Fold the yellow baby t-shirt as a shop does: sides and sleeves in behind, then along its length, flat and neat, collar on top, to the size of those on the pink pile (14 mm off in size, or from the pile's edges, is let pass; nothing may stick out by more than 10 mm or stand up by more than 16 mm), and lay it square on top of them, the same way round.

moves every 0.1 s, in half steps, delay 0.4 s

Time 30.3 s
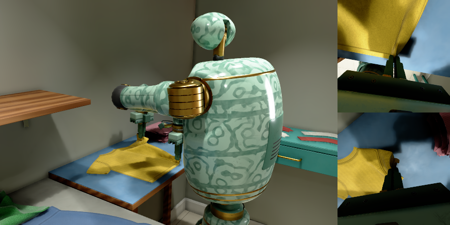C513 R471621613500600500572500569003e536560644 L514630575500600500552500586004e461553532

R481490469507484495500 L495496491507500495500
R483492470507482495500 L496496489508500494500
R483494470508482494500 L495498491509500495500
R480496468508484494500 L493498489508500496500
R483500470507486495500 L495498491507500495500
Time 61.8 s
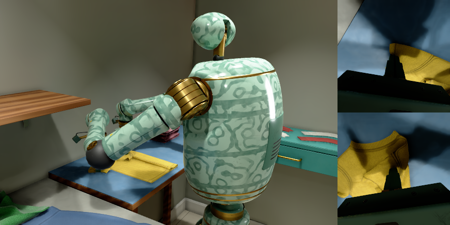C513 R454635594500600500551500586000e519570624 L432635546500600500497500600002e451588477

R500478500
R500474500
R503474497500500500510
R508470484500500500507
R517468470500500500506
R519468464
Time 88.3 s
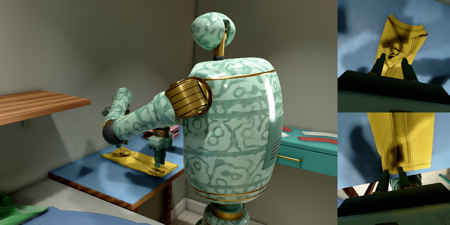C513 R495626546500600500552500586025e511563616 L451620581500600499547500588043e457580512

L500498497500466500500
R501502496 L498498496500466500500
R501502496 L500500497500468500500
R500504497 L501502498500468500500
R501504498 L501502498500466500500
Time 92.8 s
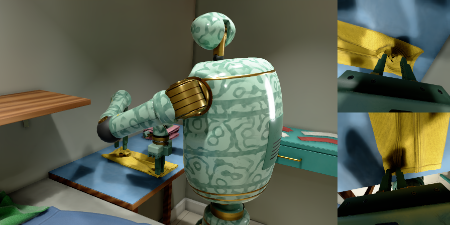C513 R496633542500600501552499586018e511569612 L450622579500600500414500552037e453577508

R502502504500500500504
R503502503
R503500503
R502500501
hold
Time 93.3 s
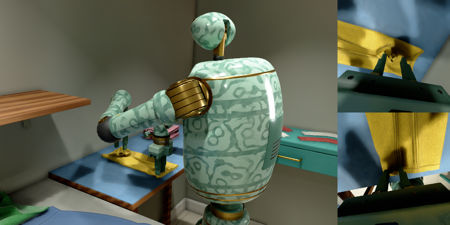C513 R496633544500600501552499586026e512569613 L450622579500600500414500552037e453577508

R500502500
hold
hold
hold
L501508498500500500497
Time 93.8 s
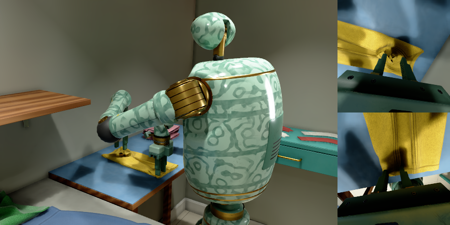C513 R497634544500600501552499586030e512569614 L450622579500600500414500552037e453577508

L500516497
L498520499
L498520499
L501518498
L501516498
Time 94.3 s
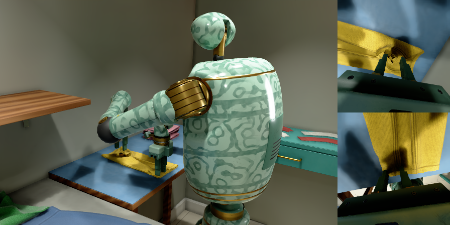C513 R497634544500600501552499586030e513570614 L450624579500600500414500552034e453577508

L500516500
L500514500
L500508500
hold
hold
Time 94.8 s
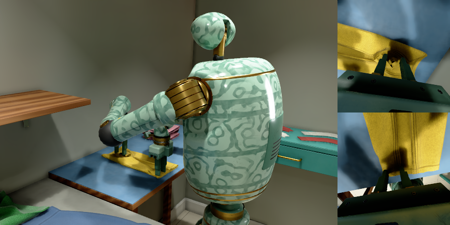C513 R497634544500600501552499586030e513570614 L449628579500600500415500552034e454580508

L503498500500500500493
hold
hold
L500500500500500500492
hold
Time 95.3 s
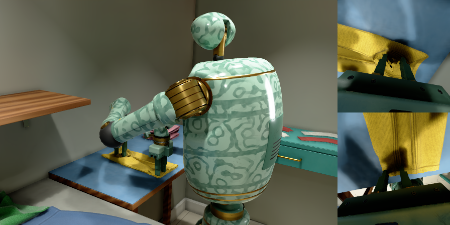C513 R497634544500600501552499586030e513570614 L449631579500600500414500552034e455581508

hold
hold
L500498500500500500494
hold
hold
hold
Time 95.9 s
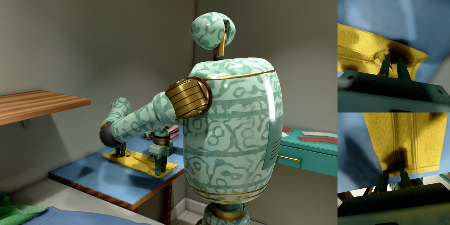C513 R497634544500600501552499586030e513570614 L449631579500600500414500552019e455581508

L501498498500500500494
L501498498500500500494
L500500500500500500495
L500500500
hold
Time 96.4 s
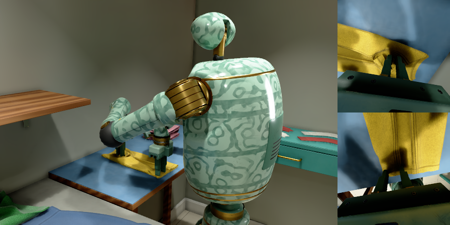C513 R497634544500600501552499586030e513570614 L449631579500600500414500552013e455581508

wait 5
L500486503497500503500
L501474506495500503500
L502470507495500503500
L502470507495500503500
L502472510493500505500
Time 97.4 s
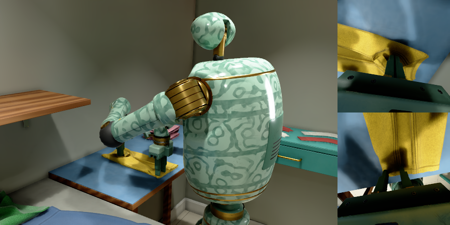C513 R497634544500600501552499586030e513570614 L449630579500600499414500552002e455581508

L501474514491500505500
L502476517489500507500
L503476518489500507500
L505482519489500507500
L506490521491500508500
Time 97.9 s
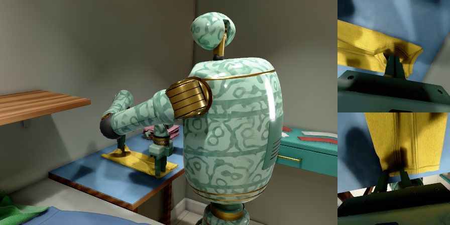C513 R497634544500600501552499586030e513570614 L449623581497600495414500552002e454575513

L506492521491500508500
L505492519491500508500
L504494511493500505500
hold
hold
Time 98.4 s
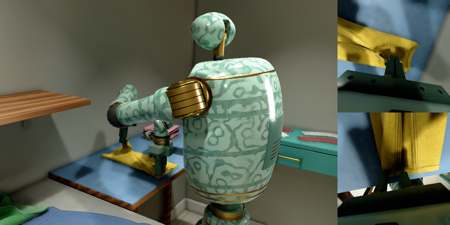C513 R497634544500600501552499586030e513570614 L450618587490598483414500551002e458568523

hold
hold
hold
hold
hold
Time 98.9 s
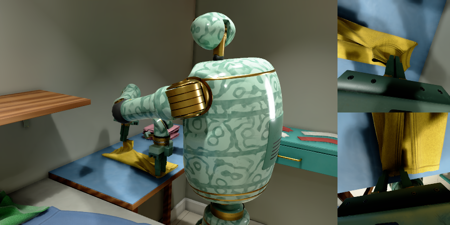C513 R497634544500600501552499586030e513570614 L451617589488597479414500551002e462565529

L494492492496500502500
L487484484493500505500
L484482479493500505500
L485482477493502505500
L487482479493502505500
L487482479491500505500
L487484479491500505500
L487484479493500505500
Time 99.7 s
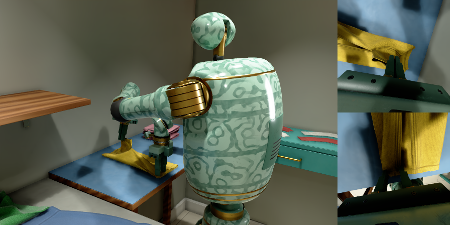C513 R497634544500600501552499586030e513570614 L448615586485596476414500551002e460564528

L485486477492500504500e485474493
L485486477491500505500e487470494
L487486479493500505500e487476494
L485486477493498505500e488476493
L484484476492498504500e489474494
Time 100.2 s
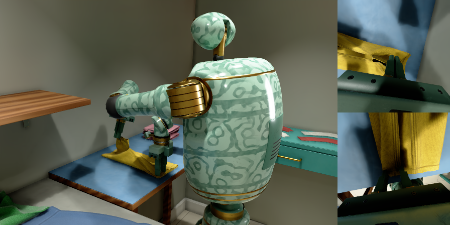C513 R497634544500600501552499586030e513570614 L445610580481593469415500552002e457560525

L487486479492500504500e491476495
L492492488
L498496496499500502500
hold
L500498500
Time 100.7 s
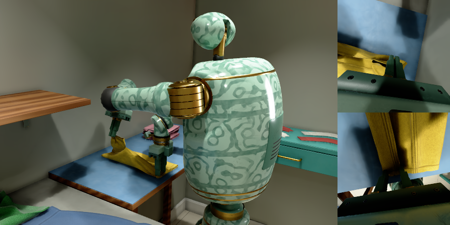C513 R497634544500600501552499586030e513570614 L440607574477589462414500552002e453552523

hold
hold
hold
hold
L498496496497500503500
L495492491495500503500
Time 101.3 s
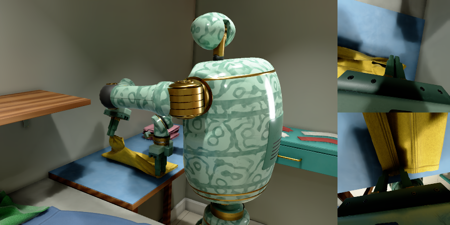C513 R497634544500600501552499586030e513570614 L439606572476588460414500552002e452550523

L493488489493500505500e500476503
L493488489493500505500e501472506
L496490489493500505500
L493490489493500505500
L493488489492500504500
L493490489493500505500
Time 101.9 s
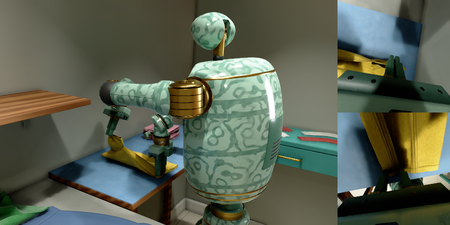C513 R497634544500600501552499586030e513570614 L438604570473586456414500552002e452548523

L498494493
hold
hold
hold
hold
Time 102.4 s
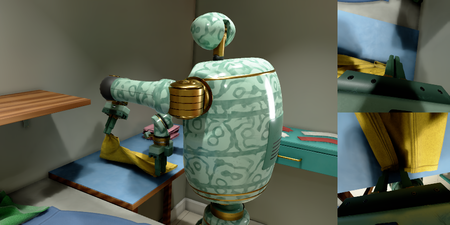C513 R497634544500600501552499586030e513570614 L436602567470582451414500552002e452544524

L505506507503500497500
L508514512505500497500
L510518513507500495500
L511518512507500495500
L510518513508500496500
L511518515508500496500
L510518513507500495500
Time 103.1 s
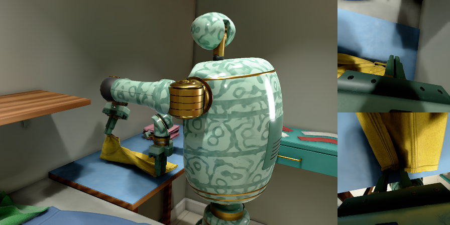C513 R497634544500600501552499586030e513570614 L437603568471583452414500552002e453545524

L511518512507500495500
L510516513508500496500
L510516513508500496500
L510518513507500495500
L510518513507500495500
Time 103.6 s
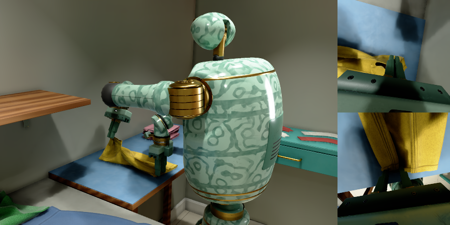C513 R497634544500600501552499586030e513570614 L440609573475587458414500552002e454550524

L510516513508500496500
L510514513508500496500
L510516513509500495500
L508516515509502495500
L508514515507500495500
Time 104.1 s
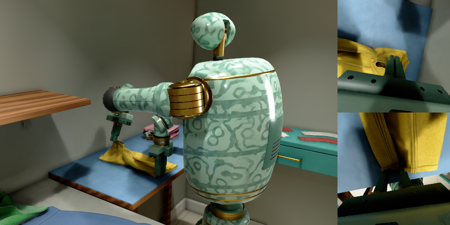C513 R497634544500600501552499586030e513570614 L442614576479591464414500551002e455554525

L511514515507500495500
L511514515508500496500
L510516513509500495500
L510516513509500495500
L507514514507500495500
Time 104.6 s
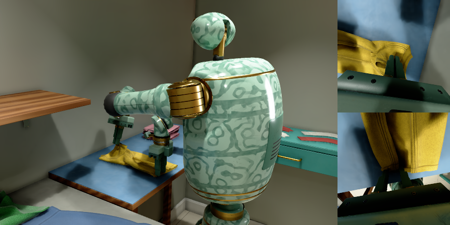C513 R497634544500600501552499586030e513570614 L444618580482594471414500552002e456558525

L505508509
L503502503
hold
hold
hold
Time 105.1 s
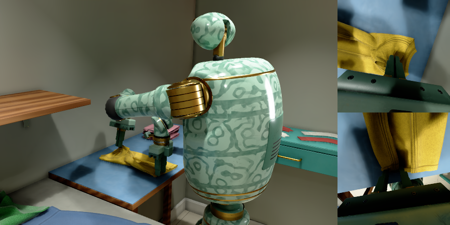C513 R497634544500600501552499586030e513570614 L446623585487597478414500551002e457562525

hold
L501498498
hold
L501498498
hold
hold
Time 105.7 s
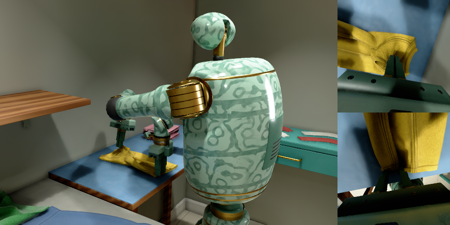C513 R497634544500600501552499586030e513570614 L447623585488597479414500551002e457562525

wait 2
R500492500499500502497 L506504505504500498500
R502484501 L509508510505500497500
R503482500 L509510510505500497500
R500484500 L511510512507500498500
R490490502 L512510510507502498500
R482496509 L512510510505502497500
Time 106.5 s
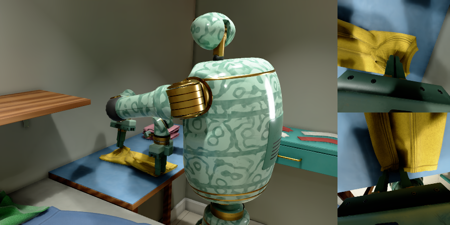C513 R496633544500600500552500586027e513569614 L448624586488597480414500551002e457562525

R478500511 L509508510505500497500
R480500509 L511506512505500497500
R489502504 L511506512505500497500
R497506500 L511508512505500497500
R500508500500500500497 L511508512505500497500
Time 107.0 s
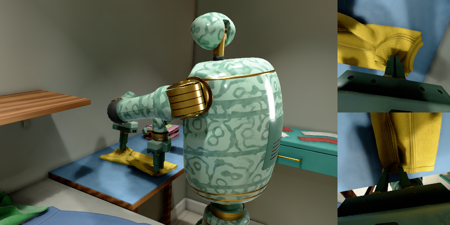C513 R494630546500600500552500586027e512567615 L450627589491599486415500552002e458565525

R500506500500500500509 L509506510505500497500
L508504506
R501500498
R501500498
hold
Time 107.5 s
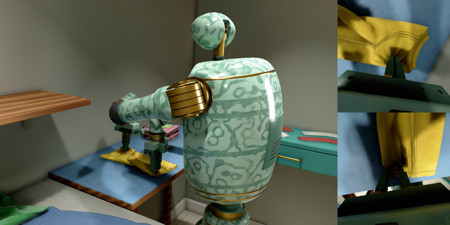C513 R492632547500600500552500586024e512568615 L453629592494599491414500552002e460566526

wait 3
R500500500
R500502500
hold
R503502500
R501504498
hold
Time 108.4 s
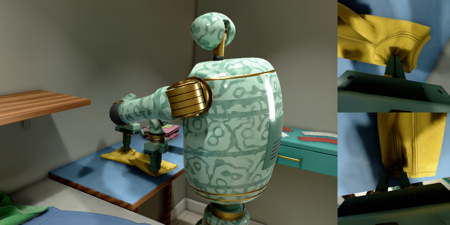C513 R491632546500600500552500586026e513568615 L454629593495599491414500552002e460567526

R501502498
hold
R502502501
R500502500
R500502500
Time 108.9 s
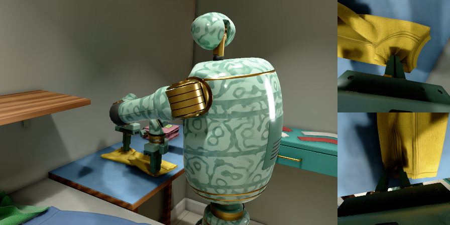C513 R491633546500600500552500586026e513569615 L453629593495599491414500552002e460567526

R501502498
hold
R500502500
R500502500
R503502500
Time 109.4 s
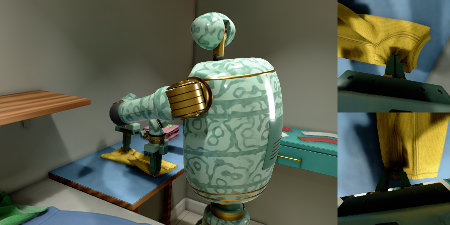C513 R491634546500600500552500586026e513569615 L454629593495599491414500552002e460567526

R505502497
R507502495
R508500496
R508500496
R508502496
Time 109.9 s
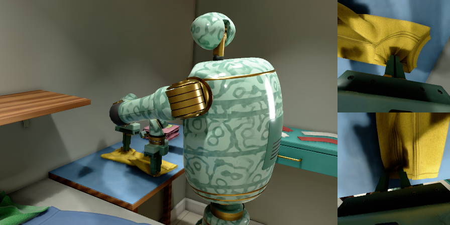C513 R492634546500600500552500586026e513569615 L454629593495599491414500552002e460567526

R508502496
R508502496
R508502496
R509502495
hold
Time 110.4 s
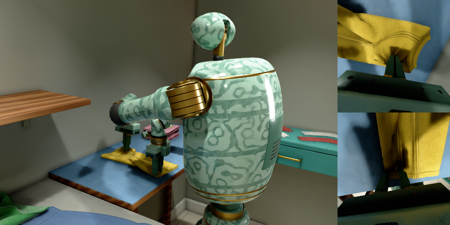C513 R494635545500600500552500586026e513570615 L454629593495599491414500552002e460567526

R504502498
hold
hold
R501490498
R503480500
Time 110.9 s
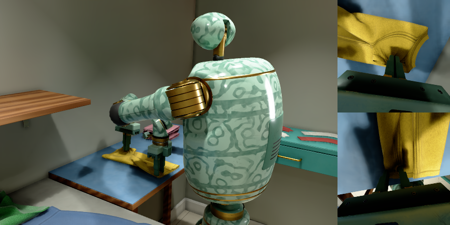C513 R495635545500600500552500586026e513570614 L454629593495599491414500552002e460567526

R502476501
R500474503500500500511
R498474512
R498474522500500500511
R497472526
R498472527500500500512
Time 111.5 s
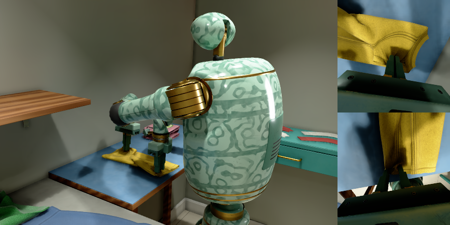C513 R495630545500600500552500586027e512567615 L454629593495599491414500552002e460567526

R498474527
R498476524
R497484516
hold
hold
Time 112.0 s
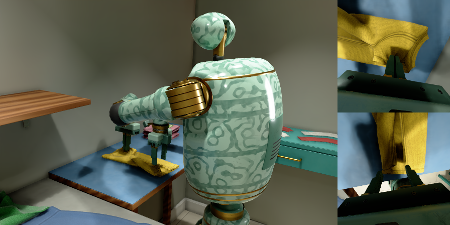C513 R495623551499600500552501586060e513561620 L454629593495599491414500552002e460567526

hold
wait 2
R501510496501500498491
R500520490501500498483
R500524487
R502522488500500500491
